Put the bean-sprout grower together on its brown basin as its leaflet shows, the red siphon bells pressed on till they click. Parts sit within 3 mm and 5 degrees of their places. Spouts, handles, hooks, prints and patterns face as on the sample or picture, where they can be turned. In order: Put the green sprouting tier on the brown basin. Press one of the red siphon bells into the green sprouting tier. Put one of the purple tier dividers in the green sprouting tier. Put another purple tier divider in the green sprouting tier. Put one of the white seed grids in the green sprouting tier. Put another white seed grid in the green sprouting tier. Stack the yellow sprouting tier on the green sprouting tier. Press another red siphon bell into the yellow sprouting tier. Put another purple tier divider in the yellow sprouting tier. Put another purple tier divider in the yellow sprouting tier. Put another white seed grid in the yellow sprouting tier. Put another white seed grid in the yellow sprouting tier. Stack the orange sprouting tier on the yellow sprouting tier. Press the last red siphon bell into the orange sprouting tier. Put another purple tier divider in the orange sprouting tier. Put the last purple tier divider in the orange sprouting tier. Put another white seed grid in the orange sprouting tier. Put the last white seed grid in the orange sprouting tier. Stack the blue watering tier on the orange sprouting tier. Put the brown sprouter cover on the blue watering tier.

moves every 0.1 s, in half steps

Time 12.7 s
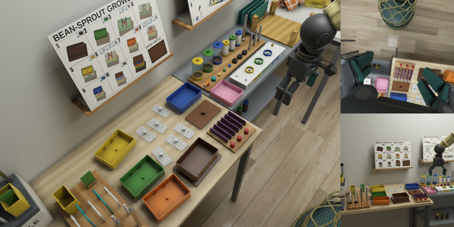C551 R587669400501600500421500438112e677532403

hold
B502500504
B506500513
B512500526
R496502500 B518501538
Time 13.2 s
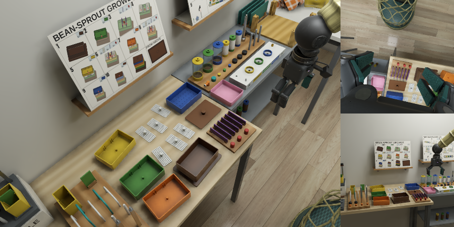C551 R581668397500600500425500434112e672532404

B524501549
B528501557
R498500498 B532502566
B534502573
B535503574
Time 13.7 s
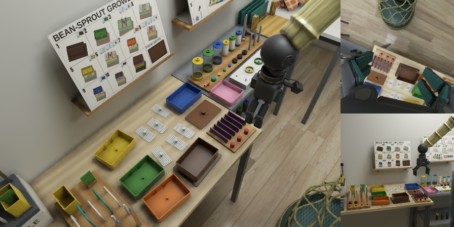C551 R554669379501600500443500418112e643532407

B536503575
B536502571
B534502568
B531502565
B526502555
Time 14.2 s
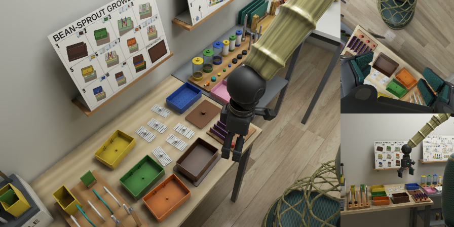C551 R531669352501600500467501406112e609532403

B522501544
B516501532
R502498504 B510501521
B504501510
R504498502
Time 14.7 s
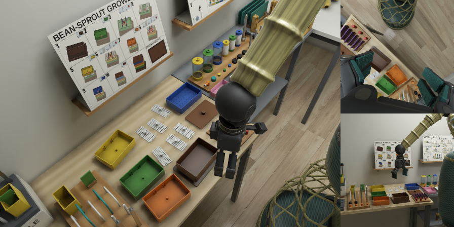C551 R526669343501600500475501403112e596532399

hold
hold
hold
hold
hold
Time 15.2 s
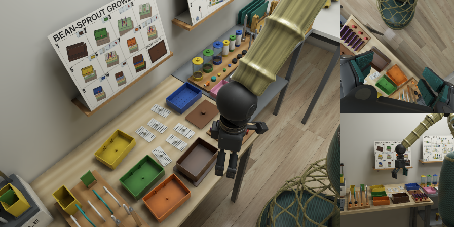C551 R526669343501600500475500403112e596532399

hold
hold
hold
R498490500 B500500500
R494484501500498500500
R481496506500494500500
